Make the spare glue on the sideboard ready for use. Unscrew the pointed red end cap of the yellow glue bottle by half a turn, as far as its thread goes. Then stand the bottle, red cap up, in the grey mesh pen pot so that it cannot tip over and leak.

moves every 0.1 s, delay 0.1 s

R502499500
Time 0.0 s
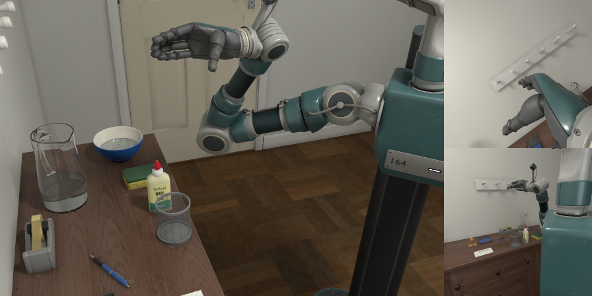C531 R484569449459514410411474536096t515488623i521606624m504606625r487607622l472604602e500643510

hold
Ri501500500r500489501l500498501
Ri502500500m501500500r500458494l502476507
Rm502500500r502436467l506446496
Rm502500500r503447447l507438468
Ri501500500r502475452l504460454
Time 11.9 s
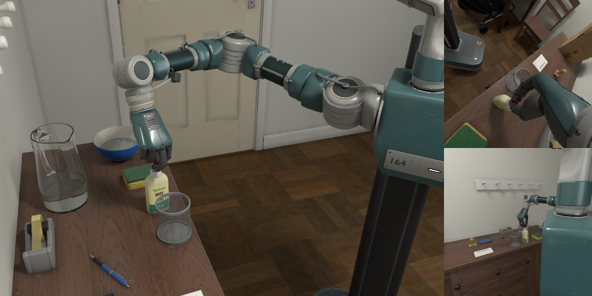C531 R463646477486597520557524421006t517534624i523551623m507558626r490543556l478541551e511598541

Rm499507500r500499503l500499504
Ri500508501r500499507l501499503
Ri500504501r500499505l501499505
Rt499501501r500499505
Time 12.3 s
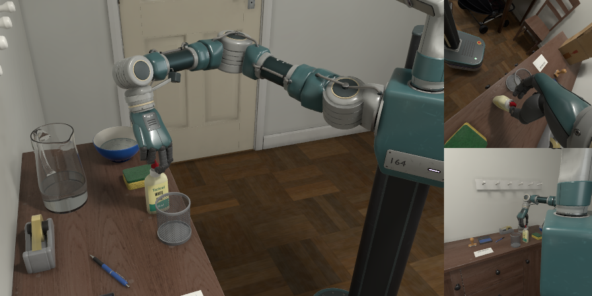C531 R463646477486597520557524421025t516526624i523565625m507567626r490541562l478540555e511598541

R501500500499501501500t499498500i500504500m500503499l500500504
R502501501494505504500t499493500i500509500m500508500r500500502l500500502
R503503502488510507500i500508500
R503506504484513508500t500494500
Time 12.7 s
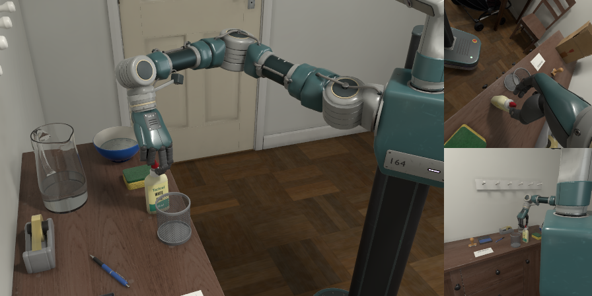C531 R463647477483597515552522417034t515522624i524572625m507572625r490540566l478539559e513598543

R502510504483513508500
R502513504483513508500
R502513503484512507500
R501509502489507504500
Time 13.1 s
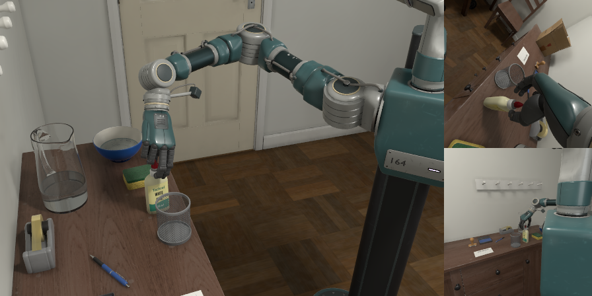C531 R463650478474596498535508407041t515519624i524575626m507575625r490540566l479539559e525597555

hold
hold
hold
hold
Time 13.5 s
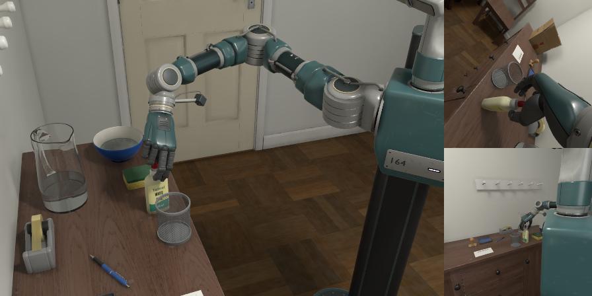C531 R463653479470595491529500404041t515518624i524575626m507575625r490540566l479539559e529599558

hold
R499500501t500502500i500499500m500499500
R497501502t500503500i500497500m500497500
R497500501t500505500i500494500m500495500
Rt500505500m500495500
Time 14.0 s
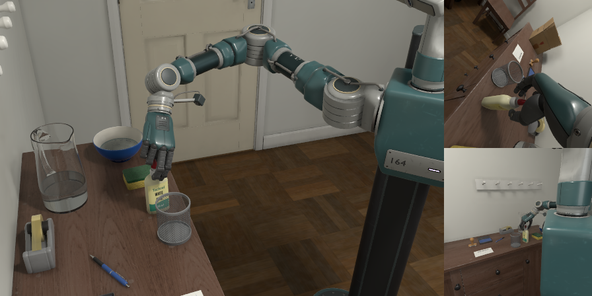C531 R462653480470595491529500404038t515520624i524573626m507573625r490540566l479539559e529599558

Rt500504500i500494500m500495500
Rt500504500i500494500m500494500
Rt500504500i500494500m500495500
Rt500504500i500494500m500494500
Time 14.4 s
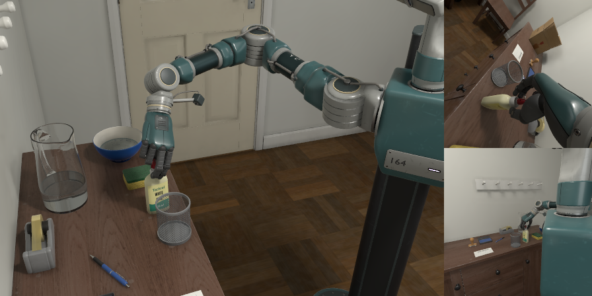C531 R461653479470595491529500404025t515525624i524566626m507566626r490540566l479539559e528599558

Rt500504500i500494500m500494500
Rt500499500i500499500m500494500
Rt501507498i499496498m500498498
Rt501514496i499494497m499496497r500500497l501501498
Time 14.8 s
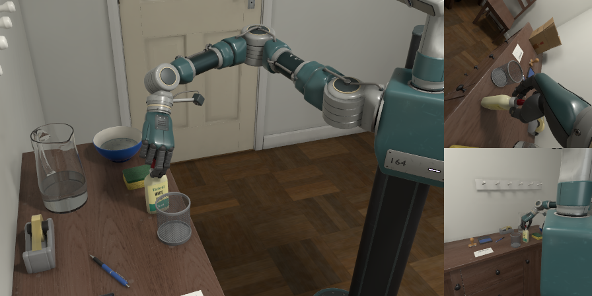C531 R461653479470595491529500404022t515525625i524562626m507561626r490540566l479539559e528599558

Rt502518495i499493498m499496497
Rt501513497i499494498r500500497l501500497
R501498499r500500497l501500497
R501495499i499493498r500500497
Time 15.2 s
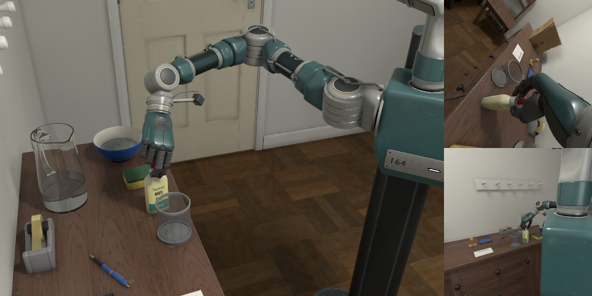C531 R461653480470595491529500404019t515528624i524562625m506562625r490540563l479539557e528599558

R501489499t501513497r500500497l500500498
R501482500r500500497l500500498
R501471500i499492498m500494498l500500498
R501461500t502515496i498491497r500501497l500501498
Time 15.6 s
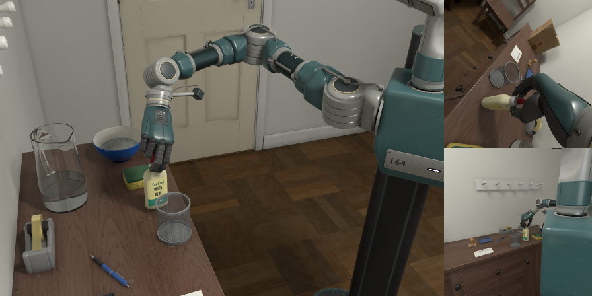C531 R461647480470595491529500404019t515528624i524563626m506562625r490540559l479539554e529598558

R501452500t502517495i498490497m500493497l500501498
R502448498
R508452487r500501499l500501499
R514461474
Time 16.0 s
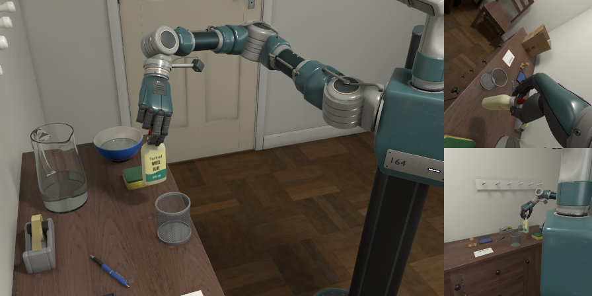C531 R462627479470595490529499404019t515528624i524562626m506562625r490541557l479540552e528596557

R519478465501501501500
R521494462r499501499l500501499
R520502465500500500500
R517505470
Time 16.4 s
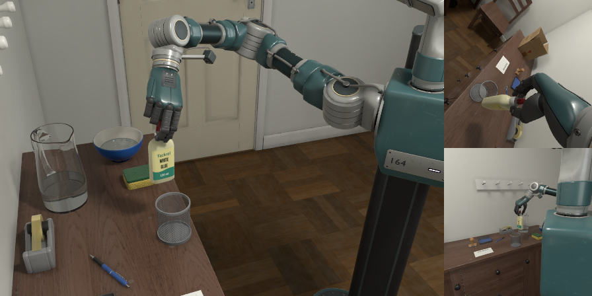C531 R470620464469595492528501404019t515528624i524562626m506562625r490542556l478542551e524593553

R513505477
R510505484
R506503492
R503500497
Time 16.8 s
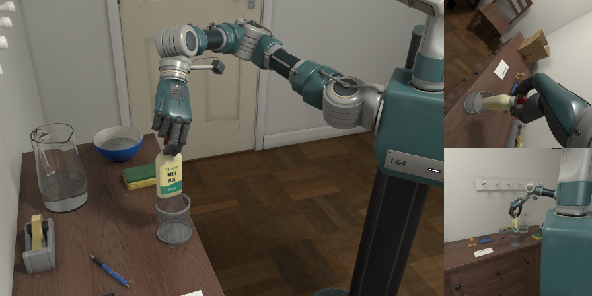C531 R474622456470595491529500404019t515528624i524562626m506562625r490542556l478542551e520593550

R502499499
hold
hold
R504505499
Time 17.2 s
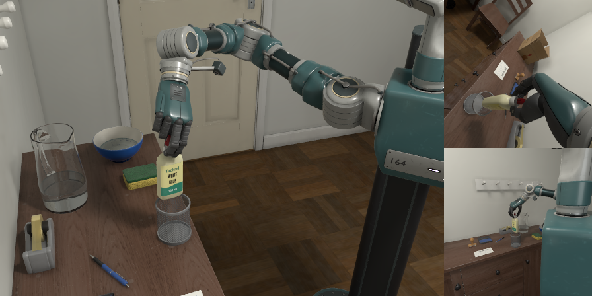C531 R474623455470595491529500404019t515528624i524562626m506562625r490542556l478542551e520593550

R506512499
R505521499
R503528500
R502533500
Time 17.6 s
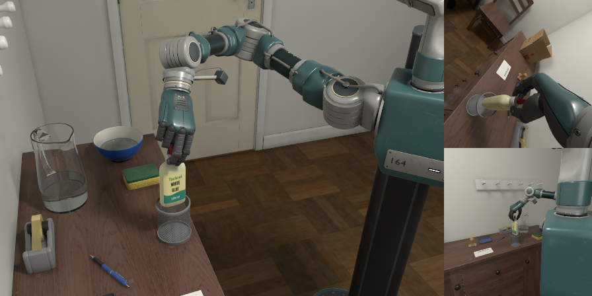C531 R476629455470595491529500404019t515528624i524562626m506562625r490542556l478542551e521593551

R501534499
R502531499
R502527499
R502522500
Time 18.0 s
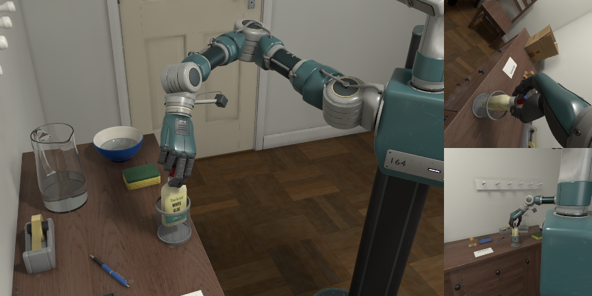C531 R476642455470595491529500404019t515528624i524562626m506562625r490542556l478542551e522594552

R501518500
R501513500
R501509499
hold
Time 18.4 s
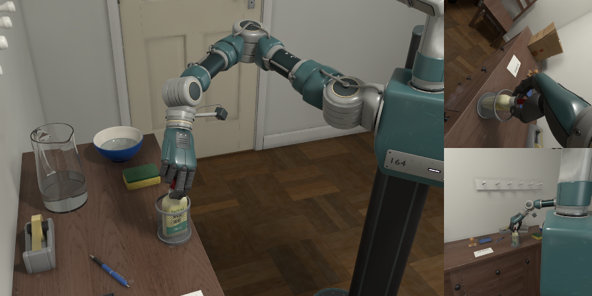C531 R476651455470595491529500404019t515528624i524562626m506562625r490542556l478542551e522594551

hold
hold
R501500500t501513497i499493498m500495498r500501500
Rt500504499i500497499m500498499
Rt500499500i500501500m500501500r500499500
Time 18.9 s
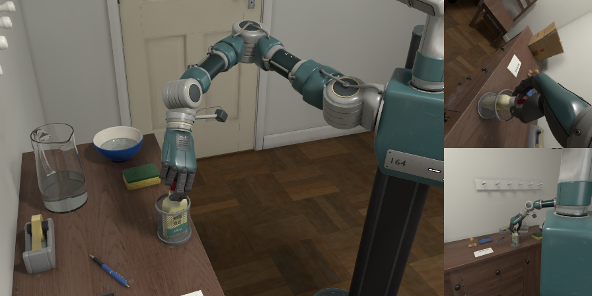C531 R476652455470595491529500404019t515528624i524562626m506562625r490542556l478542551e521594551

Rt500499500i500502500m500501500r500499500
Rt500499500i500502500m500502500
Rt500498500i500503500m500503500
Rt501495500i500507500m500507500r500500501l500499501
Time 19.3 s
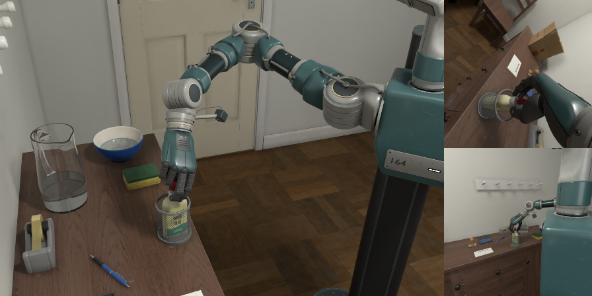C531 R476652455470595491529500404023t514526624i524564626m506564625r490542556l478542550e521594551

Rm500507500r500499504l500499503
Rt501498500m500505500l501497504
Rr500499507l501498505
R501498500t500499500i500502500m500502500l501499503
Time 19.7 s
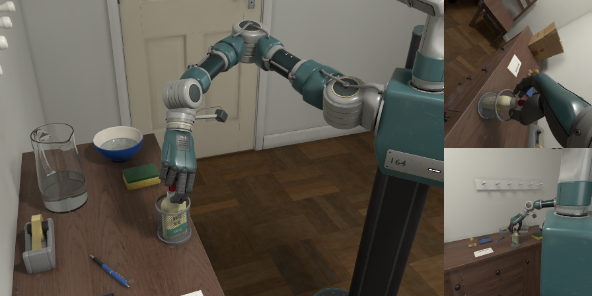C531 R476652455470595491529500404034t515522624i524571626m506571625r490541560l478540554e521594551

R502489500t500493500i500508500m500507500r500500504
R503477500t500498500i500502500m500502500r500500502l500500502
R507466501t500494500i500506500m500506500r500500502l501499502
R510460503t500498500i500501500m500502500l500500502
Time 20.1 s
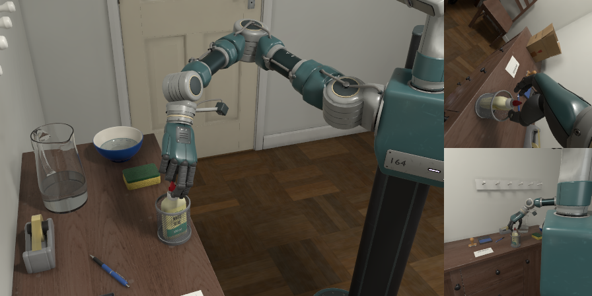C531 R476646455470595491529500404042t515518624i524576626m506575625r490540564l478539557e522594552

R514459505t500493500i500507500m500507500l500500502
R518461506t500498500i500501500m500501500
R520467507t500494500i500505500m500505500
R519473507t500498500i500501500m500501500
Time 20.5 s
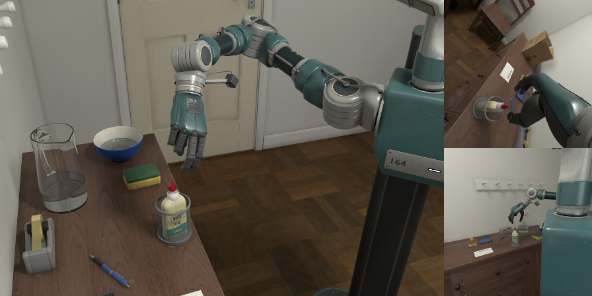C531 R483629457470595491529500404051t515514624i524580626m506580625r490540566l478539559e526592554

R516479505t500496500i500504500m500504500
R513484503m500503500
R508491501
hold
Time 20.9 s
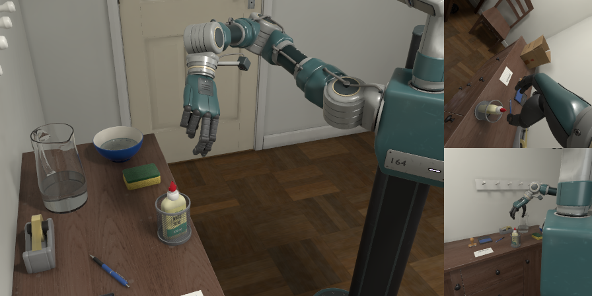C531 R489620459470595491529500404059t515510624i524584626m506584625r490540566l478539559e529591557

hold
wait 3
R500500499
hold
hold
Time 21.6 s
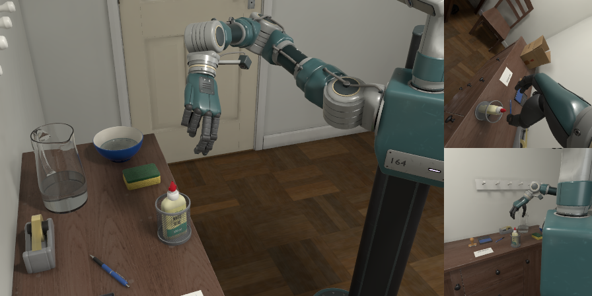C531 R489620459470595491529500404060t515510624i524584626m506585625r490540566l478539559e530591557

R501500499
hold
hold
hold
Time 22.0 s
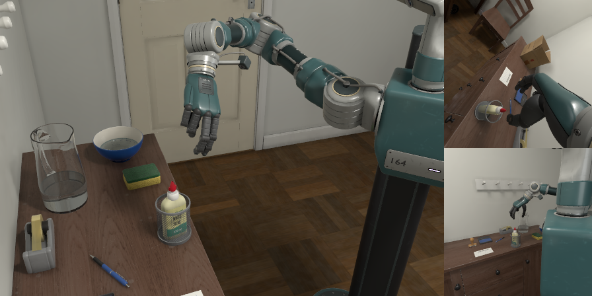C531 R489620459470595491529500404060t515510624i524584626m506585625r490540566l478539559e529591557

hold
hold
hold
hold
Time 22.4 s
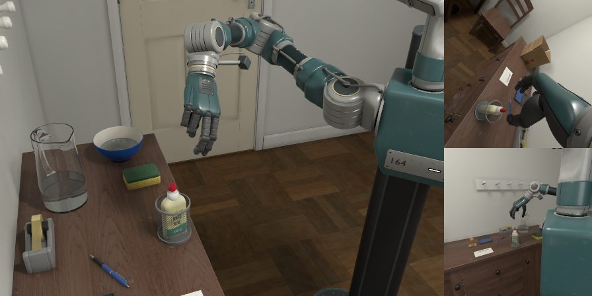C531 R489620459470595491529500404060t515510624i524584626m506585625r490540566l478539559e529591557

done
